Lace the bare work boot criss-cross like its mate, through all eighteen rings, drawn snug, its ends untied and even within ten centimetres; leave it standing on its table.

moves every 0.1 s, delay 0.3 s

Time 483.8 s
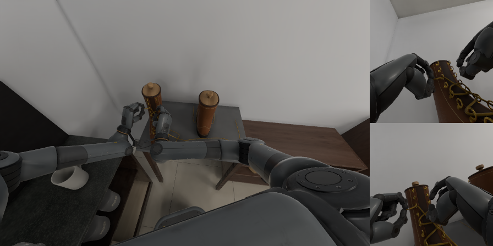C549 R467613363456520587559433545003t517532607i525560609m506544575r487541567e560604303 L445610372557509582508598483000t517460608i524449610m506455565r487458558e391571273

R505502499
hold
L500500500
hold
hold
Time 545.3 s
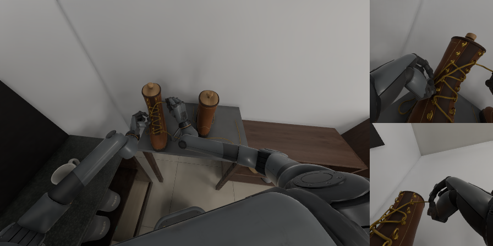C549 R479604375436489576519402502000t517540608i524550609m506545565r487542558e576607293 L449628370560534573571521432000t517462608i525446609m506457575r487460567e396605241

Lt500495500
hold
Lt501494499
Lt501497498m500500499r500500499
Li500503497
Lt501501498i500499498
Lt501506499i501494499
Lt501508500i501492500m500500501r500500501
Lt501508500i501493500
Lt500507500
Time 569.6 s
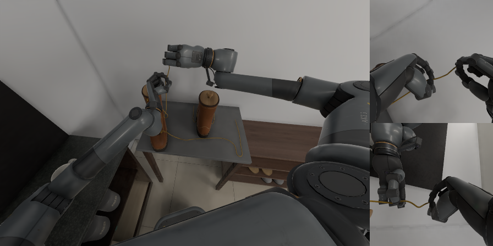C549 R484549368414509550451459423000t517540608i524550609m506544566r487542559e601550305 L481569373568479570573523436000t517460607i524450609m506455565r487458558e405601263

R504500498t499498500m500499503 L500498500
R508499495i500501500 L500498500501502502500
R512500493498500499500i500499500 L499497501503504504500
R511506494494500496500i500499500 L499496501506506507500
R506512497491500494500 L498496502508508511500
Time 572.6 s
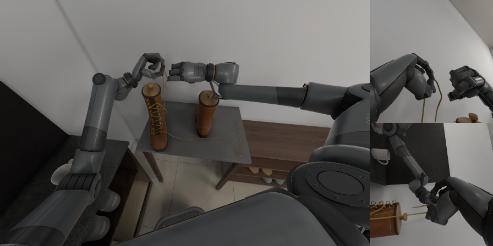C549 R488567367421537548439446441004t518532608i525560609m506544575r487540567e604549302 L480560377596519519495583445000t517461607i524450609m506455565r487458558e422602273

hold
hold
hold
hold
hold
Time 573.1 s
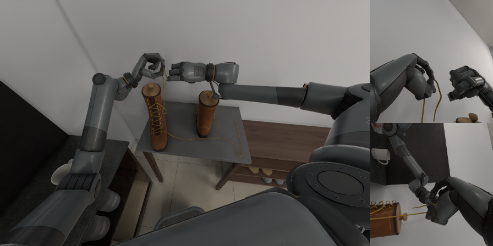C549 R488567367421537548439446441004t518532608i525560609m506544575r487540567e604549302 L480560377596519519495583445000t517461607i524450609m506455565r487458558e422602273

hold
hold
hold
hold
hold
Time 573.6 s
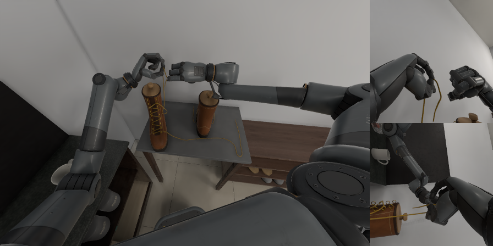C549 R488567367421537548439446441004t518532608i525560609m506544575r487540567e604549302 L480560377596519519495583445000t517461607i524450609m506455565r487458558e422602273

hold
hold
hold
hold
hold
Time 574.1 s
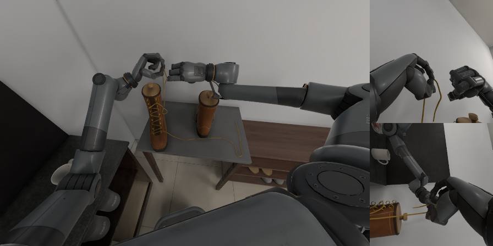C549 R488567367421537548439446441004t518532608i525560609m506544575r487540567e604549302 L480560377596519519495583445000t517461607i524450609m506455565r487458558e422602273

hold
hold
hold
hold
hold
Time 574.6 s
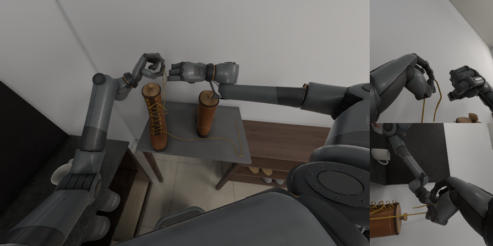C549 R488567367421537548439446441004t518532608i525560609m506544575r487540567e604549302 L480560377596519519495583445000t517461607i524450609m506455565r487458558e422602273

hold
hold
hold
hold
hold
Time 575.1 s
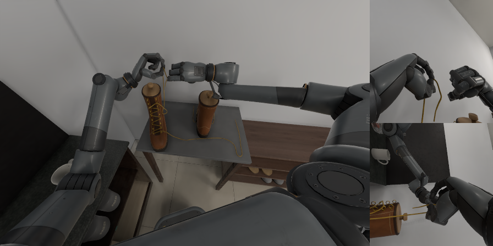C549 R488567367421537548439446441004t518532608i525560609m506544575r487540567e604549302 L480560377596519519495583445000t517461607i524450609m506455565r487458558e422602273

R499500500500502502500
R496501500500505503500
R493503500501509505500
R491504500502512507500
R490505502502511507500
R490504505502508505500e497527499
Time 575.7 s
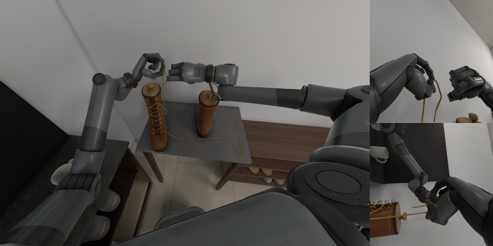C549 R487568367421536551439445444004t518532608i525560609m506544575r487540567e605551301 L480560377596519519495583445000t517461607i524450609m506455565r487458558e422602273

R491504506501505502500
R492504506
R495502505
R497500502
R499500500
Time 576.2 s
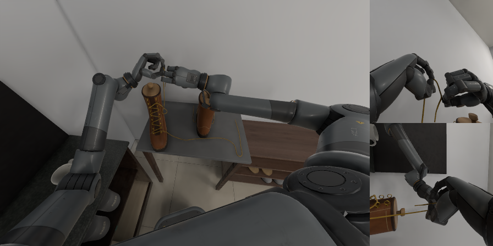C549 R482570370428527564435440452004t518532608i525560609m506544575r487540567e604564300 L480560377596519519495583445000t517461607i524450609m506455565r487458558e422602273

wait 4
Rt500502500i500497500
Rt500505500i500495500
hold
Ri500495500
Rt500503500i500495500
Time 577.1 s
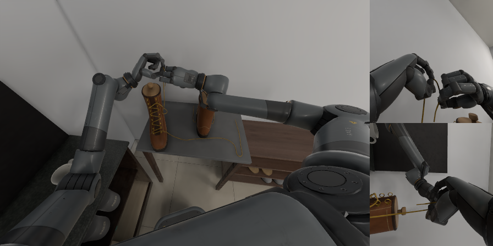C549 R481571371428527564435440453003t518532608i525560609m506544575r487540567e603565302 L480560377596519519495583445000t517461607i524450609m506455565r487458558e422602273

Rt500503500i500495500
Rt500504500i500495499
Rt500504500i500495499
Rt500505499i500495498
R499498498t500503498i500497498r500500499
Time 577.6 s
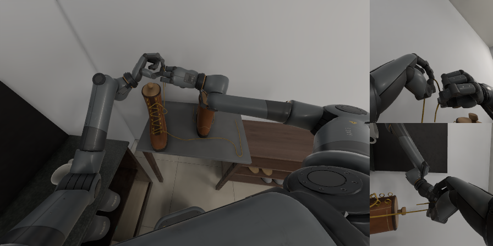C549 R481571371428527564435440453000t518537608i524553609m506544575r487540567e603565302 L480560377596519519495583445000t517461607i524450609m506455565r487458558e422602273

R498497496t501505496i500495496m500500497r500500497
R497497495
R497498495m500500497r500500497
R498498497m500500497r500500497
Rm500500497r500500497
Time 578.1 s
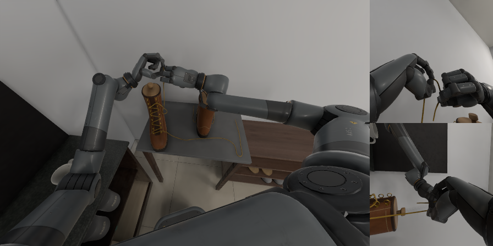C549 R480570370428527564435440452000t517538608i524551610m506544574r487540566e603565302 L480560377596519519495583445000t517461607i524450609m506455565r487458558e422602273

R500499499500500501500m500500497r500500497
Rm500500497r500500497
R500500500m500500497r500501498
Rm500500497r500501498
Rm500501498r500501499
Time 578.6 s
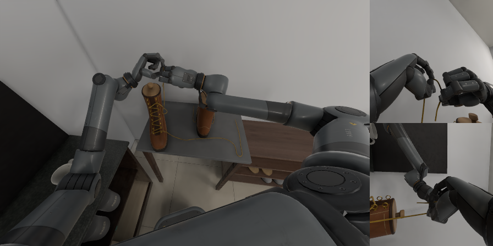C549 R479569369428527564435440453000t517538608i524551609m506544569r487540561e603566301 L480560377596519519495583445000t517461607i524450609m506455565r487458558e422602273

Rr500501499 Lt500499499i500500499m500500502r500501502
Lt500503500i501494500m500500506r500501505
Lt500507500i501490500m500501508r500501505
Li501491500m500501507r500501506
Lt500505500r500501505
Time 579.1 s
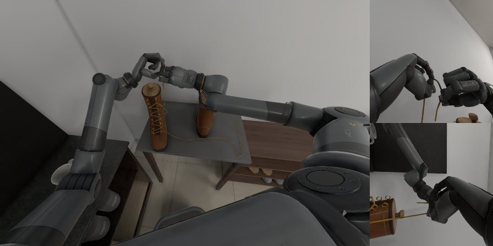C549 R479569369428527564436440453000t517538608i524551609m506545565r487542558e603566301 L480560377596519519495583445000t517461607i524449609m506455566r487458559e422602273

Lm500500502
hold
hold
Li500501500
Lt500499500
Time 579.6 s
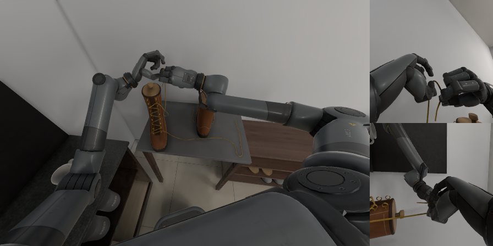C549 R479569369428527564436440453000t517538608i524551609m506545565r487542558e603566301 L480560377596519519495583445003t517468607i525439609m506457575r487460566e422602273

L498500499500500501500
R500500499 L495500498499500504500
R501501497 L489501497498500509500
R502503494499500501500 L483501497497500512500
R506508486498499503500 L480501496496497514500
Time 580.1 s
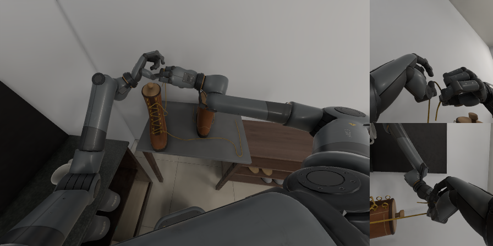C549 R479569369428526564436440453000t517538608i524551609m506545565r487542558e603566301 L479560376596520519494583445003t517467607i525440609m506456575r487460567e421602273

R510514476497498506500 L481504495495494514500
R514519468495497510500 L483508494494491511500
R515521465493496513500e513517474 L484511494493487508500
R512522469492496515500e509516478 L485512495494484506500
R508523477491497516500e503518484 L485514495496483505500
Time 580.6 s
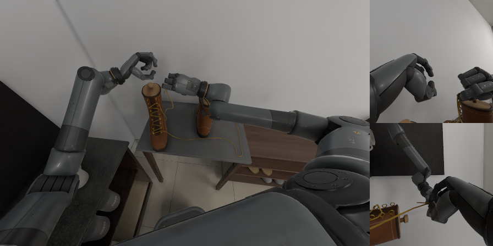C549 R483574361425524562441434454000t517538608i524551609m506545565r487542558e606570296 L470562375588543522479575438002t517467607i525440609m506456575r487460567e409597271

R504525486491498516500 L485515494499484504500
R501526494491499516500 L486515494501485504500e497514477
R499527499490499517500 L486515494503486503500
R498527501490500517500 L485515495505488503500
R497526501490502516500 L484515495507490502500
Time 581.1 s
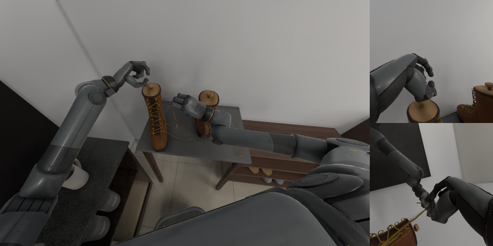C549 R487586348417510555465414463000t517538608i524551609m506545565r487542558e609580286 L461570372573553542491569428002t517467607i525440609m506456575r487460567e399598259

R497524501490503515500 L484516494508492502500
R497521501490504515500 L484517495509494502500
R496518503489504515500 L485516495510497502500
R493513506489505514500 L485517496509501501500
R490507508489506513500t501506498 L486516496509503501500
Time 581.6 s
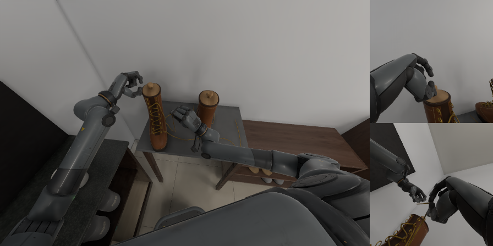C549 R487599348418494557493402481000t517538608i524551609m506545565r487542558e600597283 L452578370561550562502577436002t517467607i525440609m506456575r487460567e403608247

R488503509488507513500e477519493 L485516497508505501500e446438499
R488499510488507512500e476517493 L483516497506506501500e450425508
R488497511488507511500e475518491 L478516497505508501500e466432514
R488497511488508511500e473518489 L479515497504511501500
R487496511487509511500e471517489 L481514497502514501500
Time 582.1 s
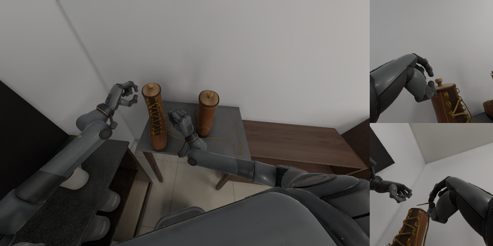C549 R482604353427487568519402501000t517538608i524551609m506545565r487542558e587610278 L444587368562541567497586450002t517467607i525440609m506456575r487460567e387595241

R487496511487509510500 L483515498499516501500
R487496510487508509500 L488514499497515501500
R487497509487508508500 L494511501497513501500
R485495507490506506500 L502507505498509501500
R483494505494504504500 L510504509499505501500
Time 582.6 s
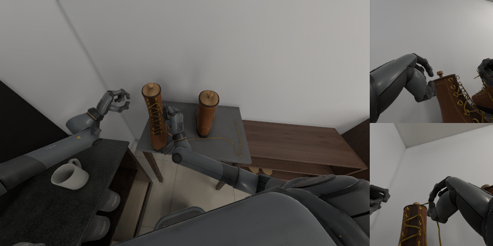C549 R476603359441490580540410519000t517538608i524551609m506545565r487542558e572619273 L434595366575540552485588455002t517467607i525440609m506456575r487460567e377570250

R483495503497502502500 L515502512499502500500
R485497502 L517500513
R490498501 L514499510
R496498500 L510499506
R499499499 L505499503
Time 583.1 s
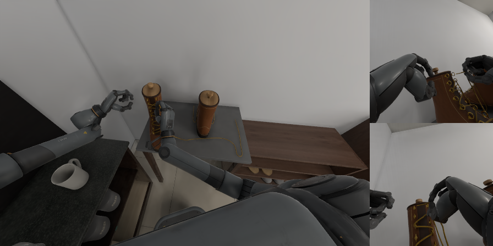C549 R467601363449496586550417526000t517538608i524551609m506545565r487542558e558623271 L438598370581542542479586454002t517467607i525440609m506456575r487460567e381570260

hold
L500500500
hold
hold
hold
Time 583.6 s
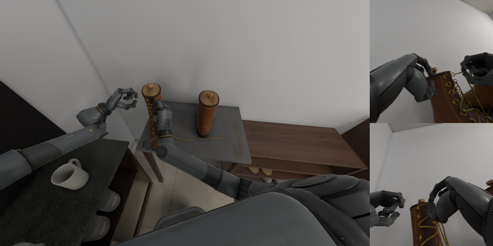C549 R465600363449496586550417526000t517538608i524551609m506545565r487542558e555623271 L441598373581542542479586454002t517467607i525440609m506456575r487460567e383571262

hold
R501499501499499498500
R503498502499497495500
R506496504498494491500
R507495505497491488500e526496503
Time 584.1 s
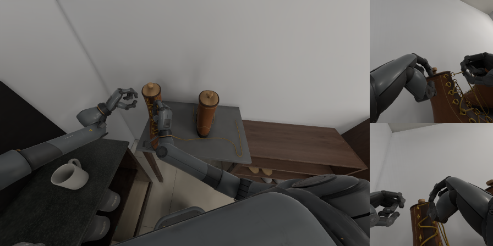C549 R465600363449497586549417527000t517538608i524551609m506545565r487542558e555623271 L441598373581542542479586454002t517467607i525440609m506456575r487460567e383571262

R507495505497490487500
R506495506497490488500
R503495507498493491500
R500496507499496494500
R498498507
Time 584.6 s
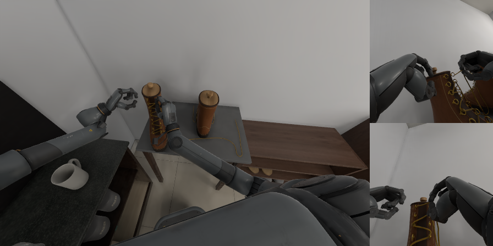C549 R468599365438512578528411536000t517538608i524551609m506545565r487542558e565621272 L441598373581542542479586454002t517467607i525440609m506456575r487460567e383571262

R498499506500499499500
R499500503
R500500501
hold
hold
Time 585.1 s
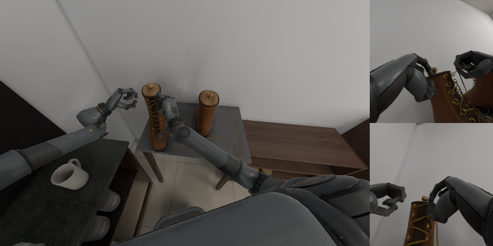C549 R467597369435518573519410539000t517538608i524551609m506545565r487542558e569619275 L441598373581542542479586454002t517467607i525440609m506456575r487460567e383571262

hold
hold
R500500500
hold
hold
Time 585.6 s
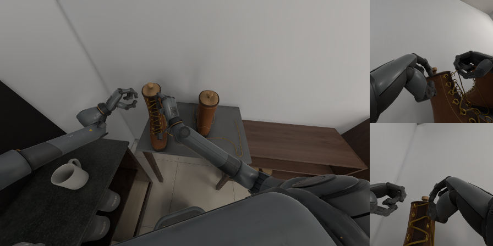C549 R467597369435518573519410539000t517538608i524551609m506545565r487542558e569619275 L441598373581542542479586454002t517467607i525440609m506456575r487460567e383571262

R500499499500503500500
R500499498500506501500
R499499499500507501500
R498498500500507500500
R498498501500506500500
R499499502
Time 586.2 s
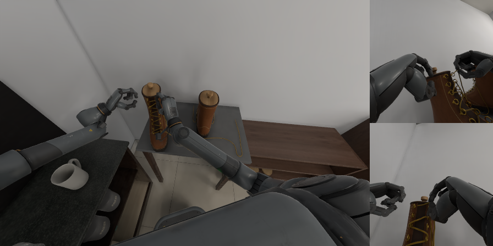C549 R467597368438518576521410538000t517538608i524551609m506545565r487542558e567620274 L441598373581542542479586454002t517467607i525440609m506456575r487460567e383571262

R499500502
hold
hold
R500499500
hold
